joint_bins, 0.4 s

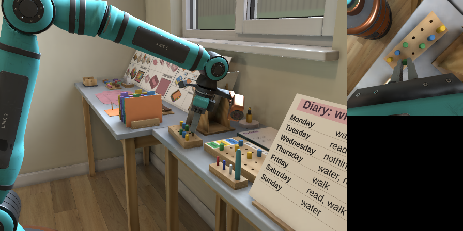R joints 19 13 100 9 81 29, 683 -181 58, -18 22 -96, 78 63 0, 12. Camera -9 -943 404, 60 75 -28, 78 -62 -2

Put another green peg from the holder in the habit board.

139 127 113 123 146 113 1
